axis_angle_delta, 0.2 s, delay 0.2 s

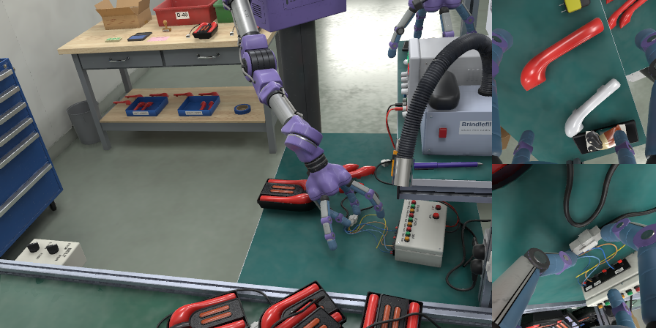R 830 -330 30, 42 24 -88, 65 60 47, 81, tips 0 -8 177, 60 1 181, 0 92 179, -138 0 162. L 737 15 424, 0 0 -100, -36 -93 0, 195, tips 0 110 179, 110 0 179, 0 -110 179, -110 0 179. Camera 1725 -931 926, -80 29 -53, 41 90 -13

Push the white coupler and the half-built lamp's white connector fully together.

right position: 0.0 0.2 -1.1; rotation: -0.82 -0.53 -0.20 2.6; index: -0.8 -0.4 0.0; middle: 0.0 0.0 0.0; ring: -0.1 0.0 -0.1
left position: 0.1 0.0 0.0
